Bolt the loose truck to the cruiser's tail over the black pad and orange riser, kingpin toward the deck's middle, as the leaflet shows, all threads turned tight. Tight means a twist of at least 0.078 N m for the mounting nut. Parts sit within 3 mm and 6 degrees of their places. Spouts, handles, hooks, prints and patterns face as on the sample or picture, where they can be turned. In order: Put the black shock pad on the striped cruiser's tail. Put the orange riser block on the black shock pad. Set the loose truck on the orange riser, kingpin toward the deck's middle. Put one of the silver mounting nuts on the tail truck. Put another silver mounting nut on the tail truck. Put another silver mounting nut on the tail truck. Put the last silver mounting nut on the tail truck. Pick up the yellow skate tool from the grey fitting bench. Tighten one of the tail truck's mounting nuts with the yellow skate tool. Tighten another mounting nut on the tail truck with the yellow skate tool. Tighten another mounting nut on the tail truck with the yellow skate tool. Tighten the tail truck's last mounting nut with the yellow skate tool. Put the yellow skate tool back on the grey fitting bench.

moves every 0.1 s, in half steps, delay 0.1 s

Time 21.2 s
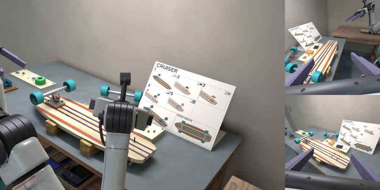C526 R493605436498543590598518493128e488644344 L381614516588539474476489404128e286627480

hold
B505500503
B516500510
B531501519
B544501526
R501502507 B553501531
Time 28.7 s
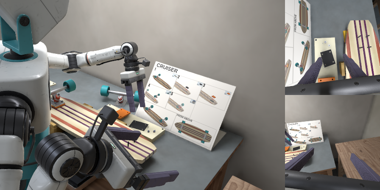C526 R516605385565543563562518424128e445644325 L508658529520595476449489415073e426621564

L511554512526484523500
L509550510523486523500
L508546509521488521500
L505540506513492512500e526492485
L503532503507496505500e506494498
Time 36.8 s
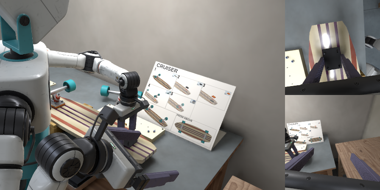C526 R516605385565543563562518424128e445644325 L497671488501600499441500419056e452612548

hold
hold
hold
hold
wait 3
L500488500
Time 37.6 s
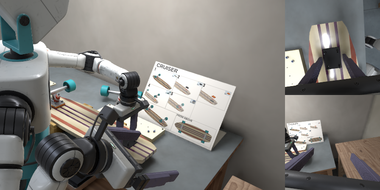C526 R516605385565543563562518424128e445644325 L497671488501600499441500419070e452612548

L500476503500500500522
L498470513497500497500
L497470530496500496500
L494474556494500490500
L491482580490500485500
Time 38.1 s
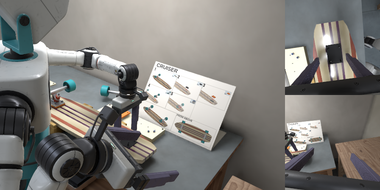C526 R516605385565543563562518424128e445644325 L497665492504600497441500420092e450609551

L488488591487500482500
L487492594487500482500
L489496596487500482500
L489500596485500484500
L489506596487500482500
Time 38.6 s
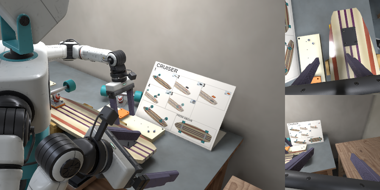C526 R516605385565543563562518424128e445644325 L494662517520597485441500419092e423608569

L489512596487498482500
L487518594487498482500
L489520593488500484500
L491520583490500485500
L492520569491500487500
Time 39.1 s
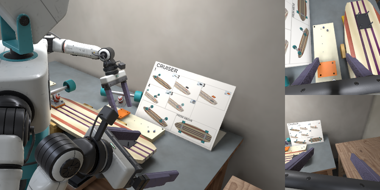C526 R516605385565543563562518424128e445644325 L491666543535590473441499419092e395603575

L495524542495500491500
L498524518
L500516503
hold
hold
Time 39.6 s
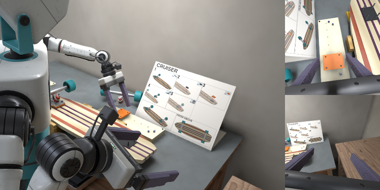C526 R516605385565543563562518424128e445644325 L490671550540587470441499419092e388602574

hold
L500504500500500500494
L501510501
L501518501500500497500
L501520499
L500518500
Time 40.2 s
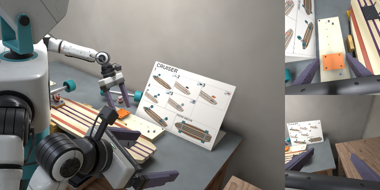C526 R516605385565543563562518424128e445644325 L490673551541586470441500419092e389602574

L500514500
L500508500
hold
hold
L500500500500500500484
hold
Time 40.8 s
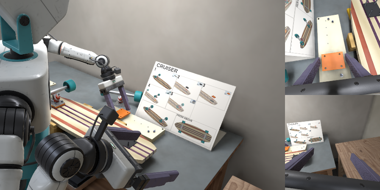C526 R516605385565543563562518424128e445644325 L490676550541586470441500419086e389603574

hold
hold
hold
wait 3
L500488500
L500478497
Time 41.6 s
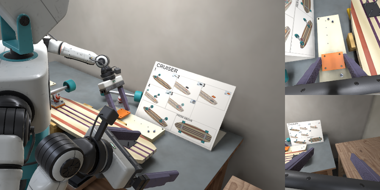C526 R516605385565543563562518424128e445644325 L490676550541586470441500419076e389603574

L502474487500492500500
L506476476500482500500
L508480464500472500500
L510480457500466500500
L508480452500464500500
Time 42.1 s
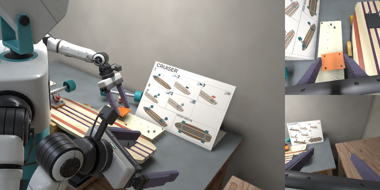C526 R516605385565543563562518424128e445644325 L491670544545586478455501411076e388602574

L510480451499464501500
L510480451499464501500
L508480452500464500500e538514501
L508482452499464499500
L508484452497464500500
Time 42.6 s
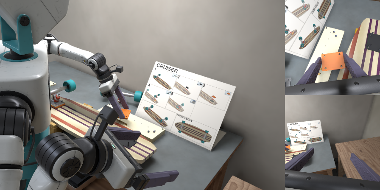C526 R516605385565543563562518424128e445644325 L494665531550586494487501401076e395604574

L508486452499462501500
L508486452500462500500
L506488452500464500500
L506492452500464500500
L507494451500464500500
